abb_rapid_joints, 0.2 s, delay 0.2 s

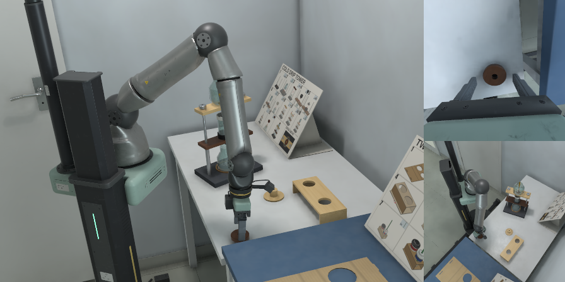R joints 77 50 -19 122 40 19 -67, 4 -391 40, -4 8 -100, -88 -48 0, 81. Torso joints 550. Base. Camera -1237 -926 954, 82 40 -41, 40 -91 -9
MoveAbsJ [77.0,49.6,-18.8,121.9,39.6,18.6,-67.4], vmax, fine, tool0;
g_MoveTo 81.5;
Set_torso [550.3];
Set_base [0.0,0.0,0.0];

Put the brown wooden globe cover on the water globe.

MoveAbsJ [78.8,52.0,-16.7,120.9,40.4,16.6,-68.2], vmax, fine, tool0;
